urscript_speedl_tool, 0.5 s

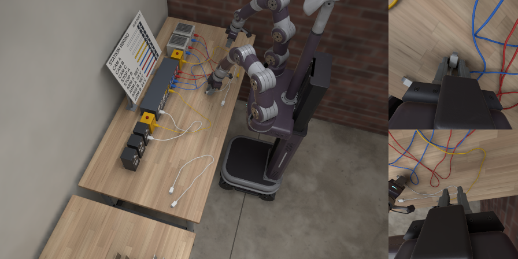R 211 1369 1459, -21 98 6, 29 1 96, 22. L 95 1535 1226, -34 94 -6, -17 0 99, 28. Base. Camera 1551, 0 85 53, 100 0 0

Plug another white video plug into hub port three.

speedl(in_tool([0.000, 0.000, 0.000, 0.00, 0.00, 0.00]), a=5) # right
rq_move(196) # right
speedl(in_tool([0.001, 0.000, -0.001, 0.01, 0.00, -0.02]), a=5) # left
rq_move(255) # left
set_base([0.000, 0.000, 0.000])
